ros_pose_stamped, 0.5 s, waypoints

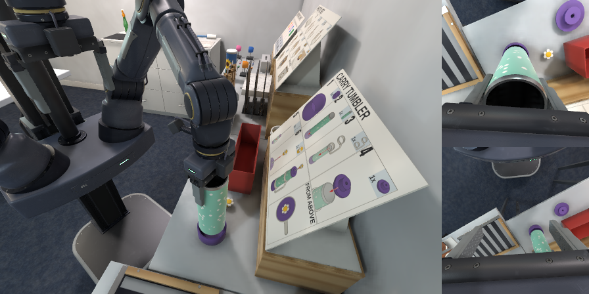R 317 -25 1211, 0 0 -100, 0 100 0, 110. L 556 79 1009, 0 0 -100, 0 100 0, 72. Base. Camera 744 -155 1388, -44 63 -64, 80 60 3
right_pose: {position: {x: 0.3168, y: -0.0248, z: 1.2110}, orientation: {x: 0.001, y: -1.000, z: 0.000, w: 0.000}}
right_gripper: {position: 0.1100}
left_pose: {position: {x: 0.5563, y: 0.0787, z: 1.0094}, orientation: {x: 0.000, y: 1.000, z: 0.002, w: 0.000}}
left_gripper: {position: 0.0725}
base: {forward: 0.0000, left: 0.0000, turn_left: 0.000}

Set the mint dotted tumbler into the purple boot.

right_pose: {position: {x: 0.3169, y: -0.0247, z: 1.2110}, orientation: {x: 0.001, y: -1.000, z: 0.001, w: 0.001}}
left_pose: {position: {x: 0.5549, y: 0.0801, z: 1.0007}, orientation: {x: 0.000, y: 1.000, z: 0.001, w: 0.000}}
left_gripper: {position: 0.0625}
base: {forward: 0.0001, left: 0.0001, turn_left: 0.000}
